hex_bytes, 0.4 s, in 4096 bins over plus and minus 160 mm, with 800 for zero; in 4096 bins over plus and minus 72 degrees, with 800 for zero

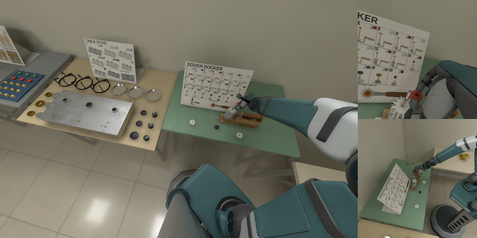R 335 556 384, -25 95 21, 66 0 75, 9, tips 17 29 106, 18 62 108, 6 44 66. Base. Head 50 62. Camera 763, 0 88 47, 100 0 0

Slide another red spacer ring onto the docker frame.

8398908C57FF8047F0F06800800800800800800800800800800800800800800
